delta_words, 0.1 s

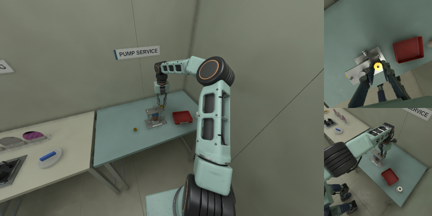R -1 520 626, 0 100 0, 99 0 15, 26. Base. Camera 691, 0 66 75, 100 0 0

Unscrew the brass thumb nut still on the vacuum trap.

R near 1 cw 17 open 10 B500500500
